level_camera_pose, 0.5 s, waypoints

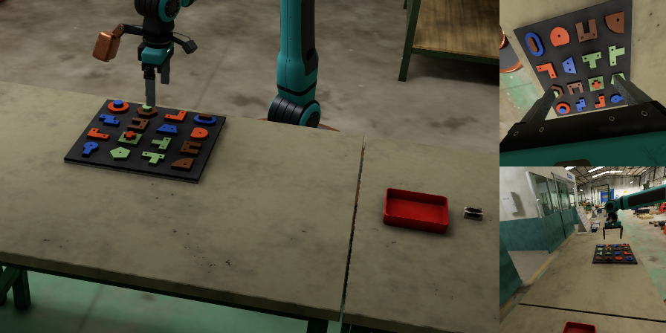R -166 889 1668, 0 100 -1, -19 -1 -98, 110. Camera 1040, 3 55 84, 100 -6 0
R458722667500600499481499402110

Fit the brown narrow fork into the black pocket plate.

R448715674499600500481500402110
